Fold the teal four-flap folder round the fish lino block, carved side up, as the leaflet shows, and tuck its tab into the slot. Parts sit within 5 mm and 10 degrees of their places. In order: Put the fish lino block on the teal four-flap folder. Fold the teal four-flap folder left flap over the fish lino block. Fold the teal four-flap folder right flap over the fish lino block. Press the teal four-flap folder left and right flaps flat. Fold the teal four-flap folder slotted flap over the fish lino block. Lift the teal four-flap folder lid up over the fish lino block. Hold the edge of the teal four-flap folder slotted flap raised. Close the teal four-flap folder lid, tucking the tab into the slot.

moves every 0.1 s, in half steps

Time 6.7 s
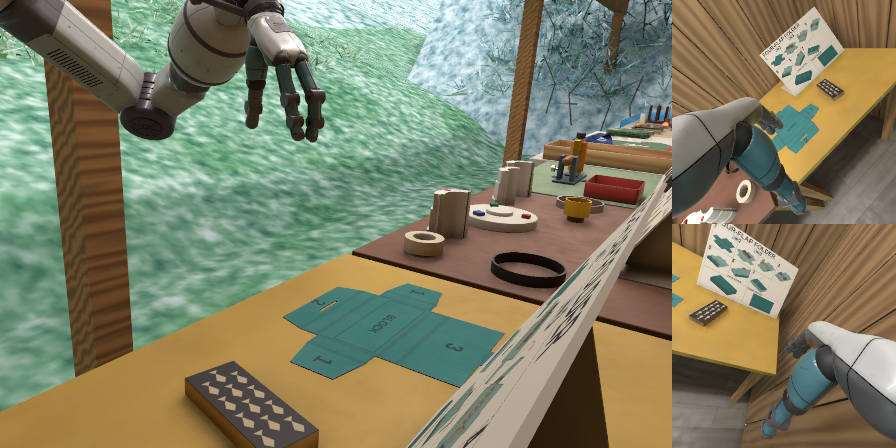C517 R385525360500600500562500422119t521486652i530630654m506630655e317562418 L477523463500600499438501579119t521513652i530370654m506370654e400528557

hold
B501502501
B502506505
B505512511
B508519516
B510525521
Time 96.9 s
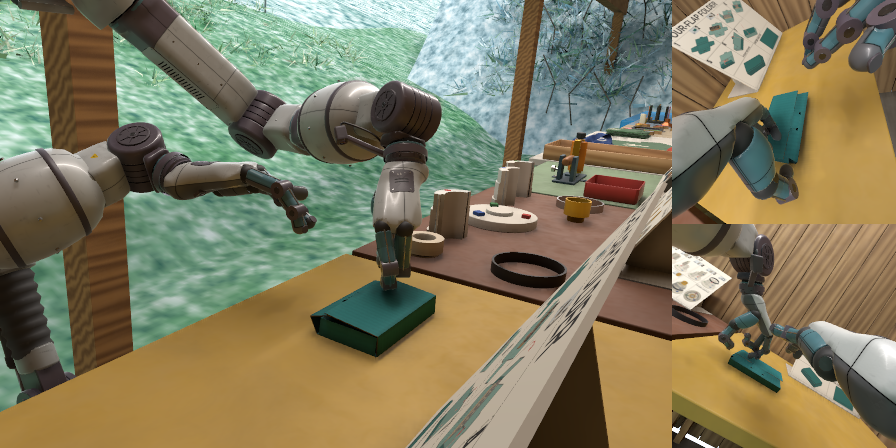C517 R479563432555577467566436461002t580608604i528629654m505630654e341570397 L521574437501600508502492600030t524477635i524407636m508446593e462534549

Rt444374543
Rt445373542
Rt447373540 Li499498501
Rt449375541
Rt446373541
Rt446374541
Rt444374542i501506498
Rt450376542
Rt445373540
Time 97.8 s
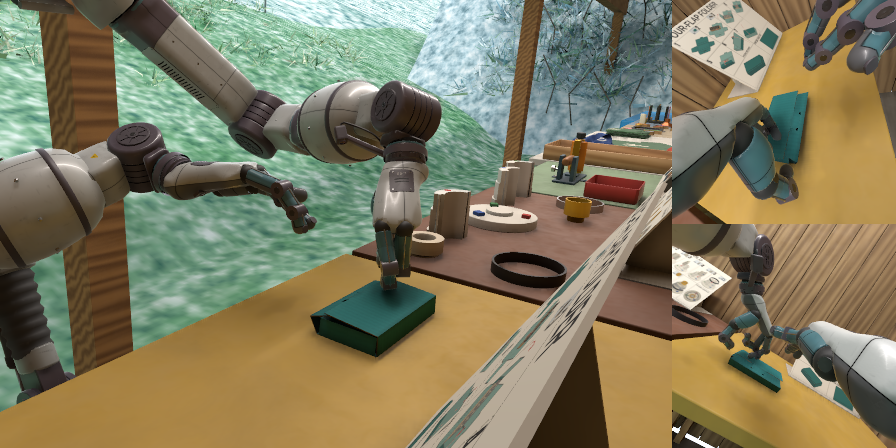C517 R479563432555577467566436461002t578607606i529629654m506630654e340570397 L521574437501600508502492600030t524477635i524407636m508446593e462534549

Rt447374541
Rt446374542 Li500499501
Rt445374540
Rt450376542
Rt445373541
Rt447374540
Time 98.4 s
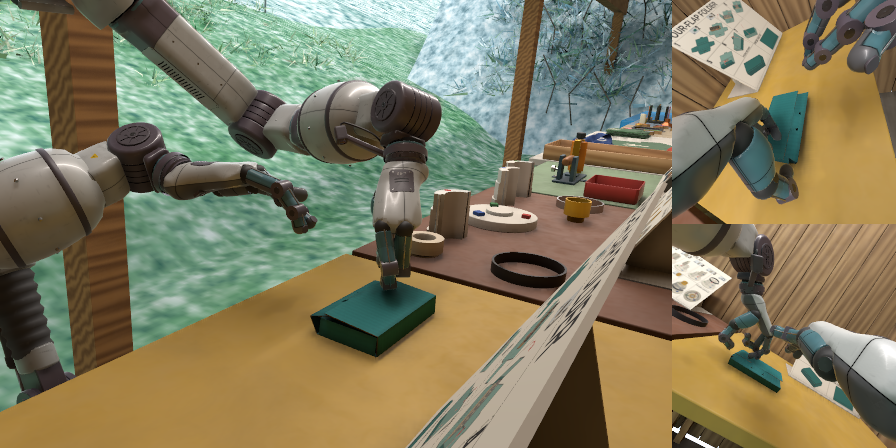C517 R479563432555577467566436461003t577607607i529630653m506630654e340570397 L521574437500600508502492600030t524477635i524407637m508446593e462534549

Rt446374542
Rt445374540 Li500499500
Rt450376542
Rt445373540
Rt449375541
Rt448375542
Rt448374541
Rt449375543
Rt450376544
Rt446374543
Rt454379544i501505498m500501500
Rt491406542i502519491m500510499 Li499499500
Rt515442528i505534480m500527495
Rt520478506i506539473m501548480
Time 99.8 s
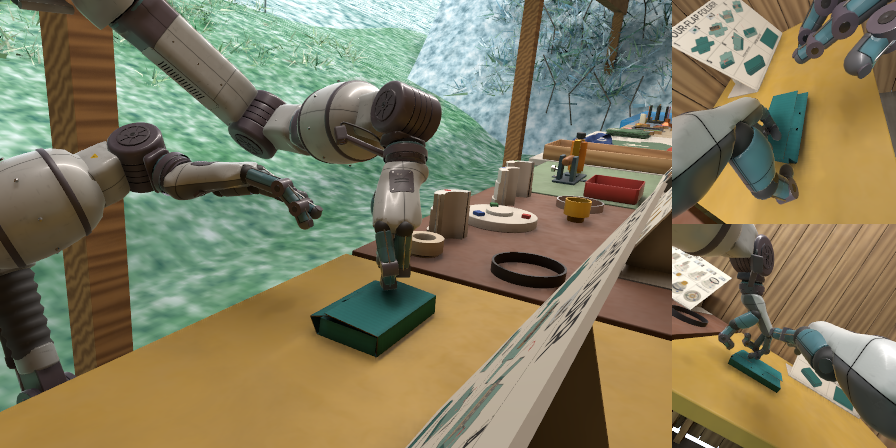C517 R479563432555577467566436461033t581597620i532652643m505648652e340570397 L521574437501600508502492600030t524477635i524407636m508446593e462534549

Rt508505483i505530476m501546475
Rt489532469i503516485m501526482
Rt476534477i502508492m500511490
Rt484519490i501502498m500506494
Rt492510495
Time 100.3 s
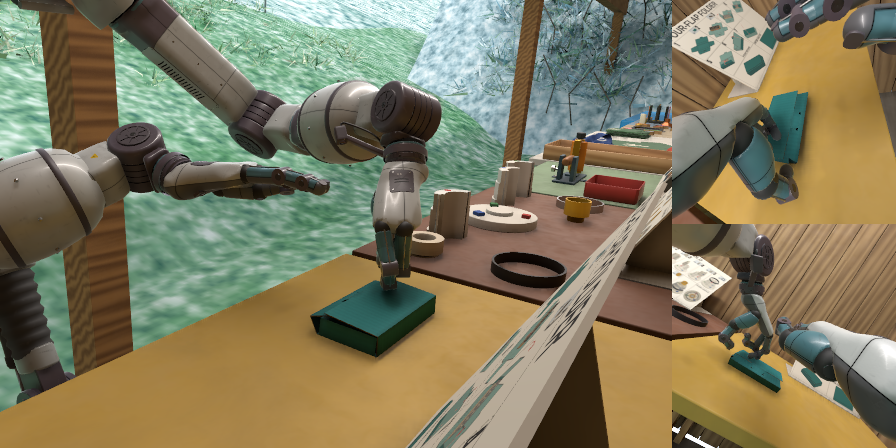C517 R479563432555577467566436461038t575623590i537674624m506688627e340570397 L521574437501600508502492600030t524477635i524406636m508446593e462534549

Rt501502501i500499501m500502498
Rt516486511i498489510m500492507
Rt525448536i495474521m500479518 Li499500501
Rt503411554i494463525m499454525
Rt453390552i495472517m499453520
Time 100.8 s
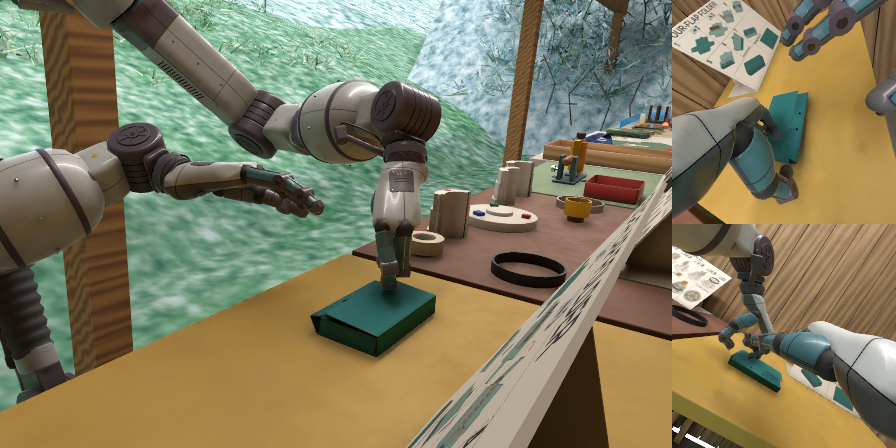C517 R479563432555577467566436461068t594562634i531644647m506656649e340570397 L521574437501600508502492600030t524477635i524407637m508446593e462534549

Rt430409530i498483508m500468511
Rt437445508i499491504m500484503
R500500500t473477498m500493501
Rt492489498
Rt496495499
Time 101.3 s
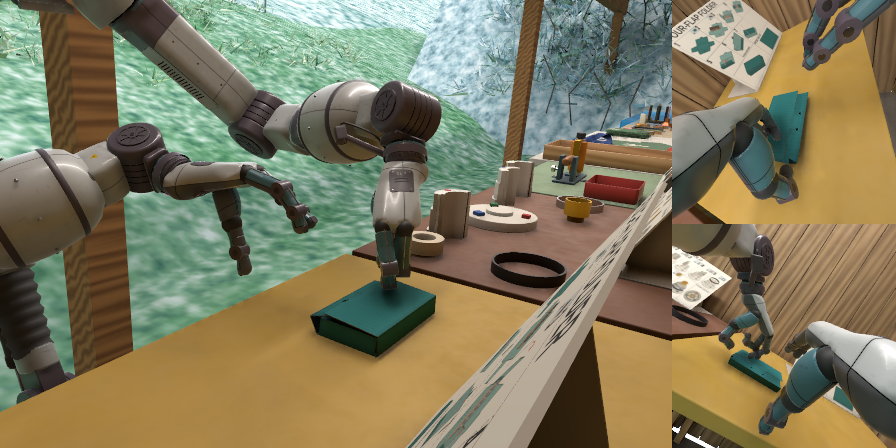C517 R479563432555577467566436461119t526487652i530630653m506631655e340570397 L521574437501600508502492600030t524477635i524407637m508446593e462534549

Rt499500500i500502499 Li500499500
Rt534525502i502514494m500509499
Rt567562489i504526486m500522495
Rt569596464i507540472m500541486
Rt528609444i505530477m501547475
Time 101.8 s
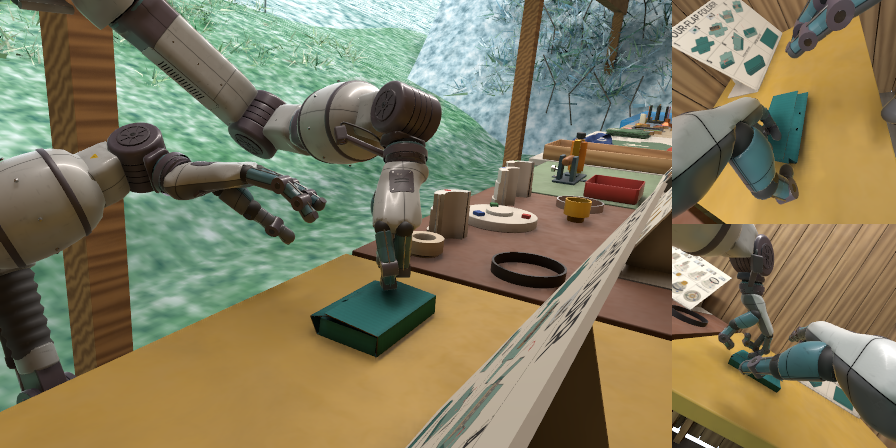C517 R479563432555577467566436460084t598559634i535663634m505662647e340570397 L521574437500600508502492600030t524477635i524407636m508446593e462534549

Rt485587449i503517485
Ri501506494m501517486
Rt487514492i500502498m500502498
Rt496495505i493479518m499478515
Rt494476515i488439534m499420525
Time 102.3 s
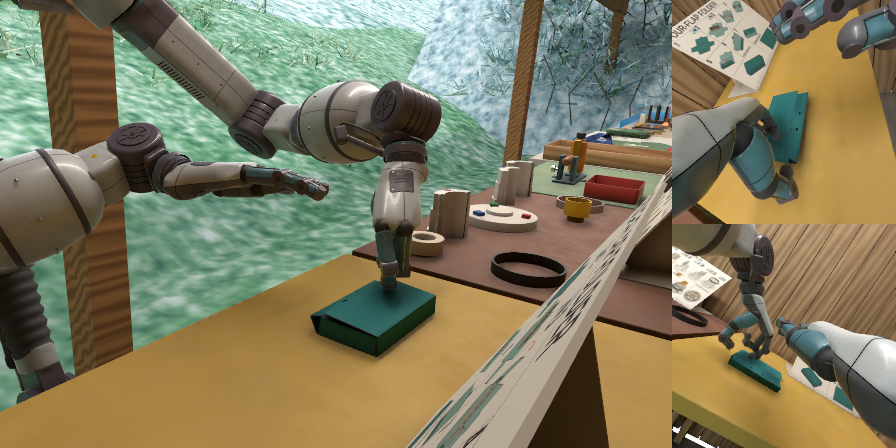C517 R479563432555577467566436461028t577621598i533664634m506674639e340570397 L521574437500600508502492600030t524477635i524407636m508446593e462534549

Rt479460515i490403530m501380488
Rt465448504i495413513m503396448
Rt464454493m504445441
Rt473468491
Rt487486496i500494499m500498491
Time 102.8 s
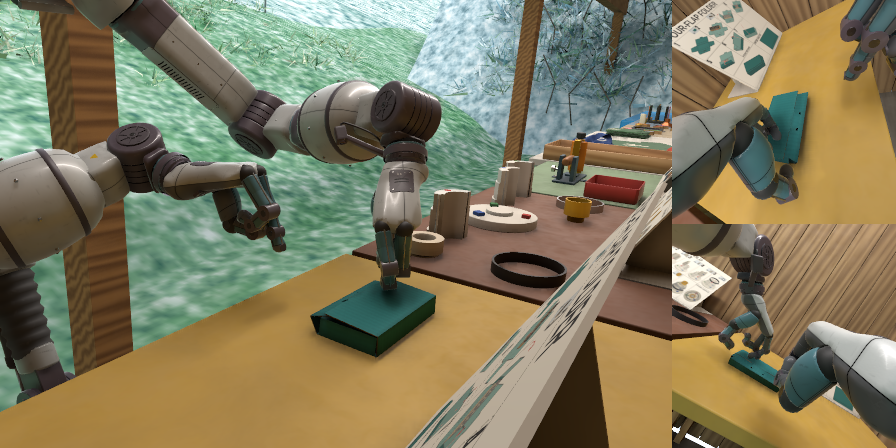C517 R479563432555577467566436461000t534558603i525567656m509554594e340570397 L521574437501600508502492600030t524477635i524407636m508446593e462534549

Rt494497494
R517508505t498497498
R550524516i501496499 L502502499
R580538527t498499499i501495499e561492533 Li499500500
R592542533e573488538
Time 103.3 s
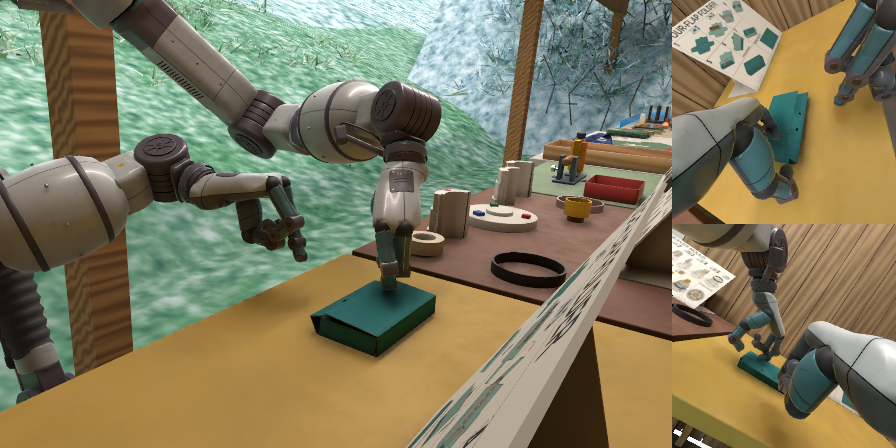C517 R490568436555577467566436460000t530555600i526561654m508554593e347570400 L521574437501600508502492600030t524477635i524407636m508446593e462534549

R590540525e569486533 L503500501
R581536512e558486526 L502498499i500500501
R559528500e541488513
R531516497e520494503
Re506498498
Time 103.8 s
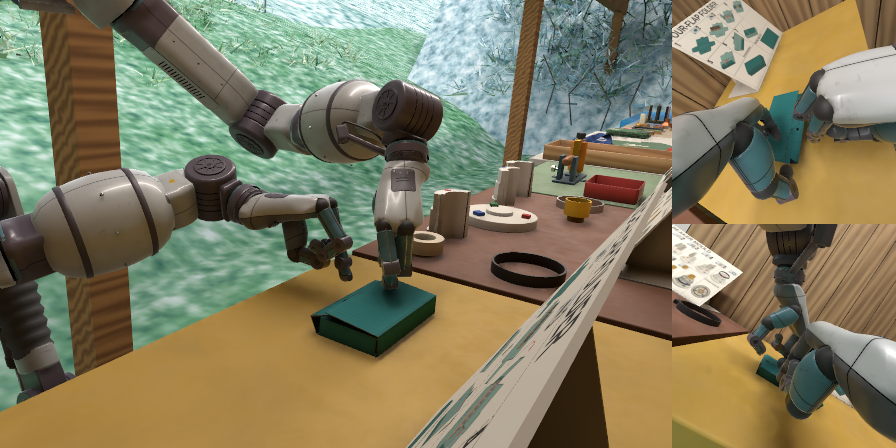C517 R505575438554577467566436460000t530555600i526560654m508554593e360567406 L522574437500600508502492600030t524477635i524407637m508446593e462534549

hold
hold
hold
R508504493 Li499499500
R515504488
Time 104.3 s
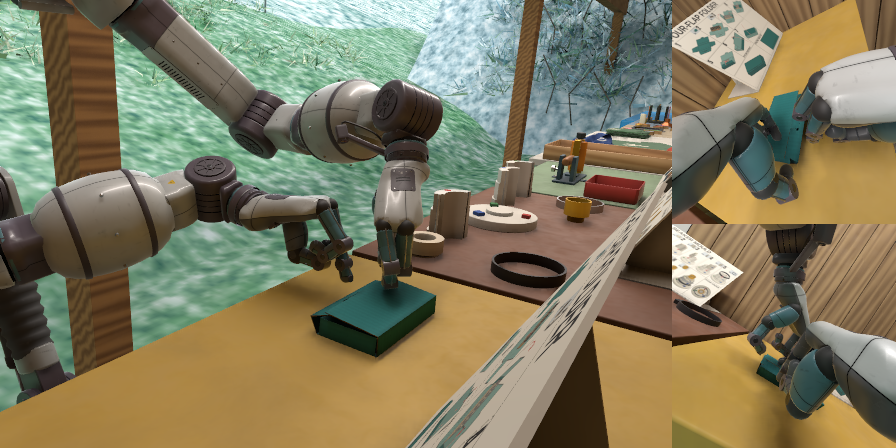C517 R506576437555577467566436460000t530555600i526560654m508554593e360567406 L522574437501600508502492600030t524477635i524407637m508446593e462534549

R518504485
R515502488
R511502490
R510500492
R509498495 Li499498500
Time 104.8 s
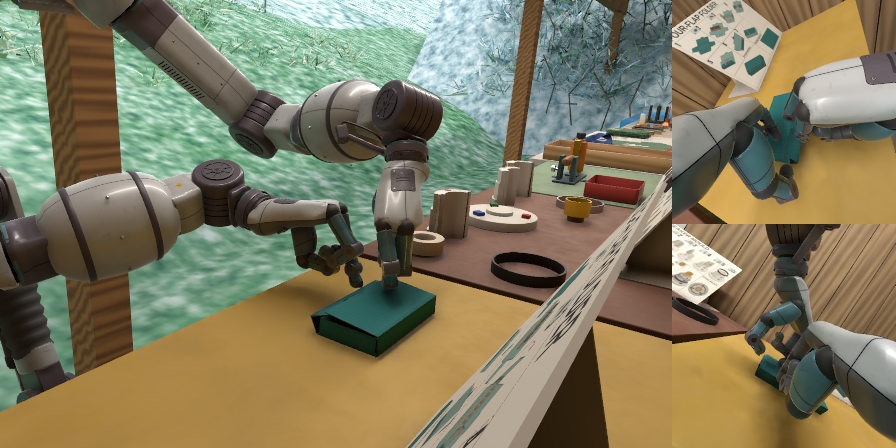C517 R509576435555577467566436460000t530555600i526560654m508554593e362566405 L522574437501600508502492600030t524477635i524407637m508446593e462534549

R507498495
R506498498
R503498497 Li500499500
R502498499
hold
hold
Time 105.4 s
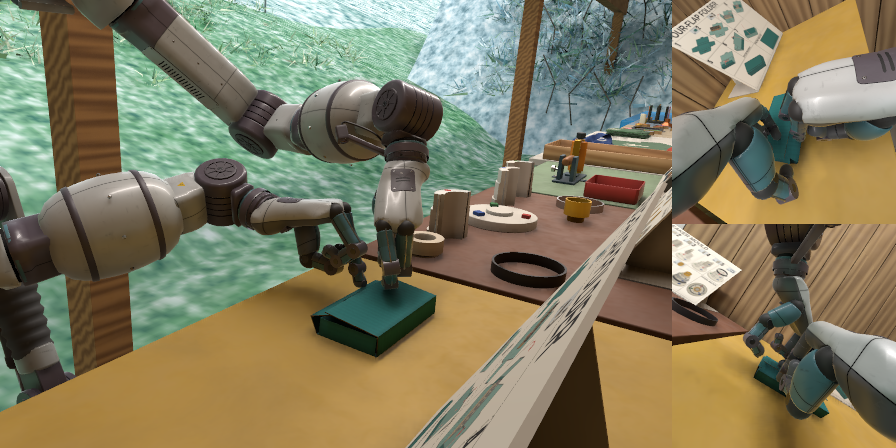C517 R510576434555577467566436460000t530555600i526560654m508554593e362565405 L522574437501600508502492600031t524477635i524406636m508446593e462534549

R497500503
R492502507
R491504510
R494506506
R500506500e503498497
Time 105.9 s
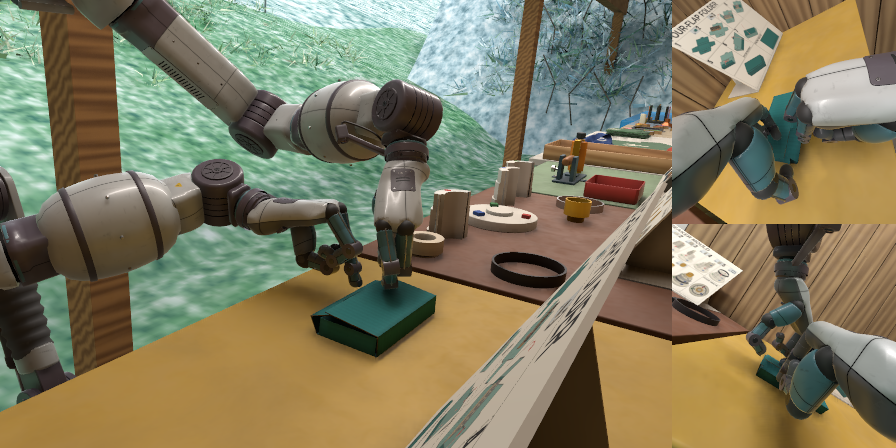C517 R508576435555577467566436460000t530555600i526560654m508554593e361566406 L522574437501600508502492600031t524477635i524406636m508446593e462534549

R503504497e504498494 Li499500500
R507502495e505498496
R507502495i500498499e504498499
R507502495i500498499e506498498 Li500500501
R507502495i500498499
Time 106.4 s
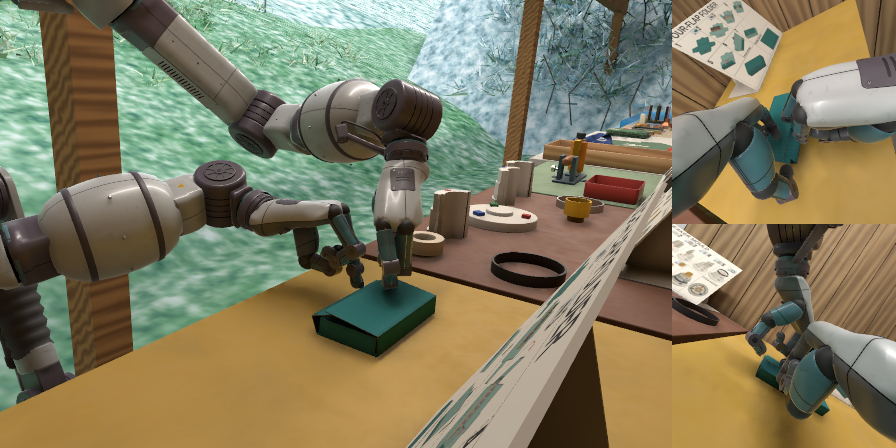C517 R510576435555577467566436460000t530555600i526557652m508554593e362565405 L522574437501600508502492600030t524477635i524406636m508446593e462534549

hold
R503504497i500501501
hold
Ri500501501
Ri499502501 Li500501500
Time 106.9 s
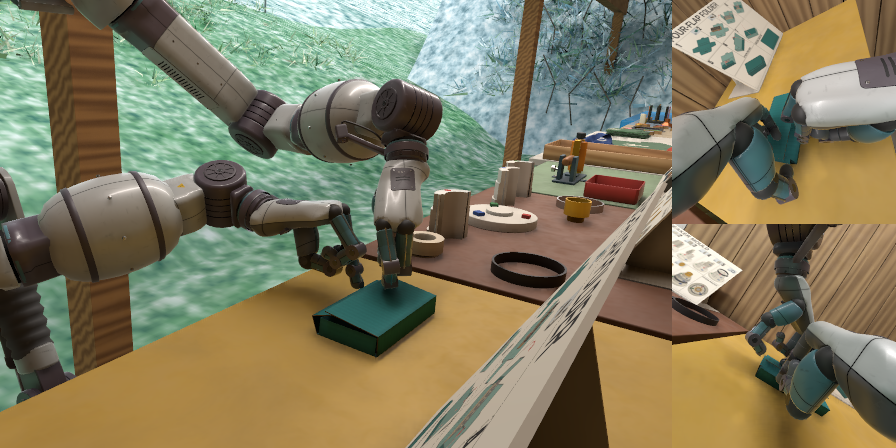C517 R510576434555577467566436460000t530554600i526557653m508554593e363565404 L522574437501600508502492600030t524477635i524406636m508446593e463534549

Ri499504501
Ri499503501
Ri499502501
Ri500499500
Ri500501500 L502498499
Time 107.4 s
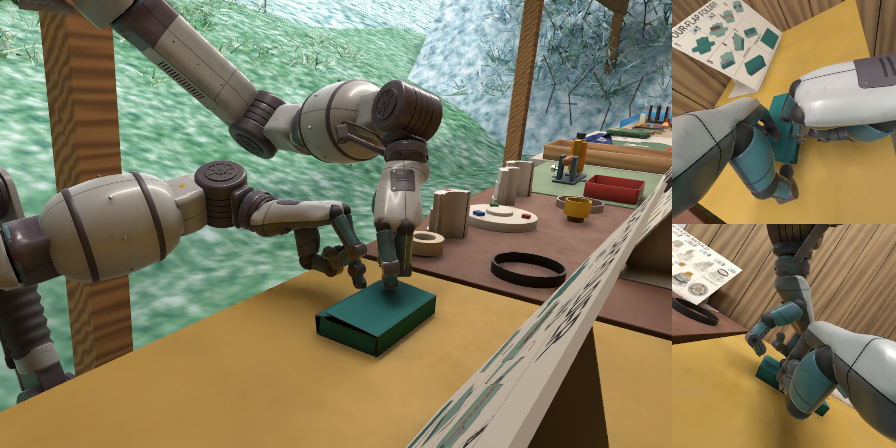C517 R510576434555577467566436460000t530555600i526560654m508554593e363565404 L522574437501600508502492600030t524477635i524407636m508446593e462534549

L501496497
R503502497i500501500
Ri499503501 L502500499i500499500
R505504496i499504501 L502500499
Ri499504501
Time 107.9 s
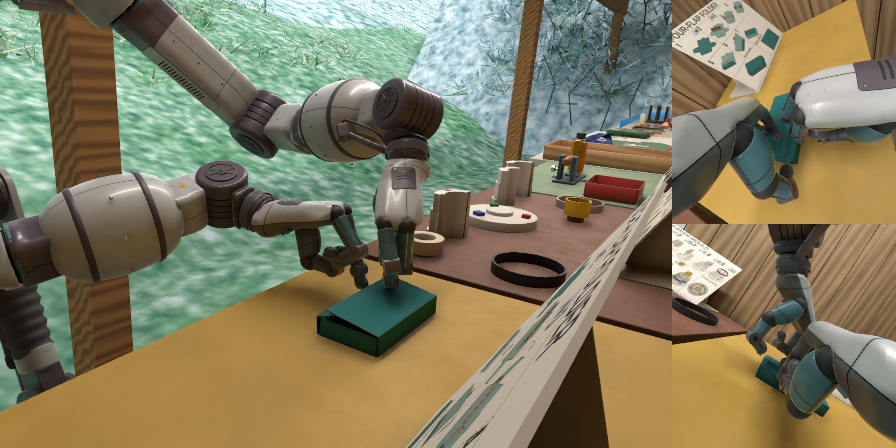C517 R510576434555577467566436460000t530555600i525562654m508554593e363565404 L522573437501600508502492600030t524477635i524407636m508446593e463534549

R505502496i499502500
Ri500496498
Ri501495498
Ri501494498
Ri501493498
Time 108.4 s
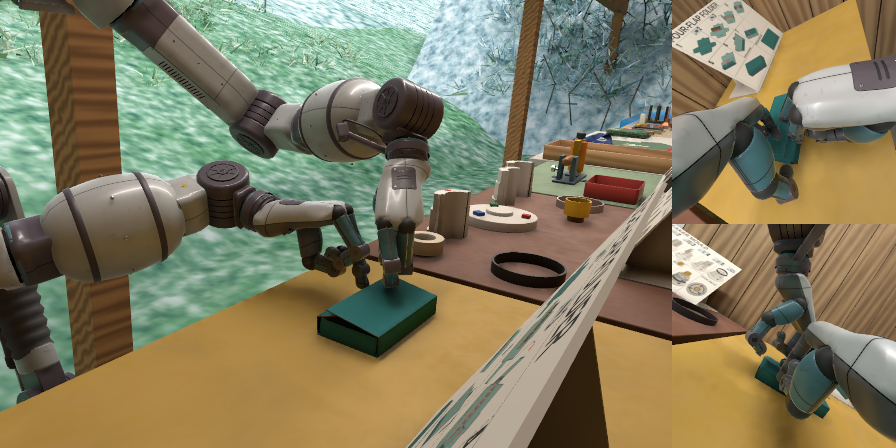C517 R511576434555577467566436460000t530555600i526560653m508554593e363565404 L522573436501600508502492600030t524477635i524407636m508446593e463534549

Ri501492497
Ri501496498
Ri501494498
hold
R502506499i501495498
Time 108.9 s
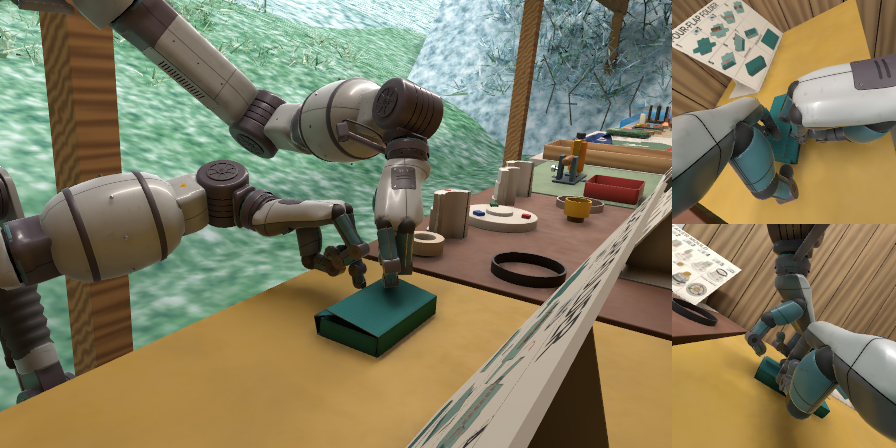C517 R511576434555577467566436460000t530555600i527555652m508554593e363565404 L522573437501600508502492600030t524477635i524407636m508446593e463534549

Ri501493496 L502502499
R504506499 L503502497i499500501
hold
R506506498i500497499 L503504497
L502506499
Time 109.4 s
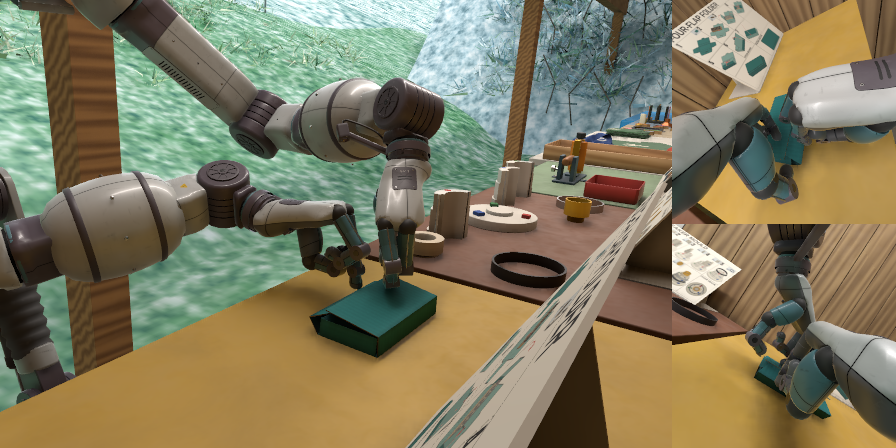C517 R511576433555577467566436460000t530555600i528548648m508554593e363565404 L522573436501600508502492600030t524477635i524408637m508446593e463534548

R506506498i500498500 Li499498500
L500506500
R505506496i500499500
Ri500499499 L500506500
Ri500499499
